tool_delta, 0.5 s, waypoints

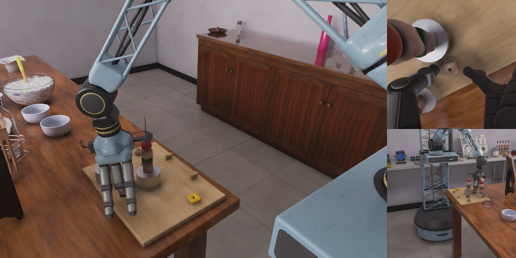R -177 542 667, 15 99 8, 8 7 -99, 48, tips 0 -37 176, 30 125 157, 0 35 178, -30 118 163. Camera 594, 1 48 88, 100 -2 0

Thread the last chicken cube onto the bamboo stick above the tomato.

R500500507500500500499t500502500i500499500m500498500r500507494
